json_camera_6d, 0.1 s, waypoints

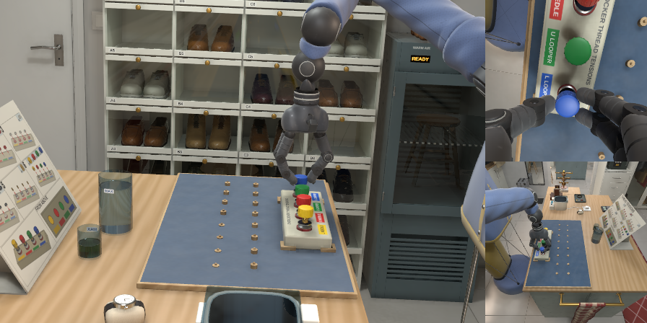R 143 32 1701, -4 96 29, -100 -1 -9, 25, tips 0 -25 177, 15 22 177, -15 23 178. Camera 610, 4 -96 -29
{"arm": {"position": [0.143, 0.032, 1.701], "rotation": [0.086, 0.290, -0.953, -0.996, -0.009, -0.093], "gripper": 0.025, "thumb": [0.000, -0.025, 0.177], "index": [0.015, 0.022, 0.177], "middle": [-0.015, 0.023, 0.178]}}

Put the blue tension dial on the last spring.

{"arm": {"position": [0.143, 0.033, 1.700], "rotation": [0.198, 0.289, -0.937, -0.979, 0.025, -0.200], "gripper": 0.032, "thumb": [0.000, -0.028, 0.177], "index": [0.015, 0.027, 0.177], "middle": [-0.015, 0.027, 0.178]}}
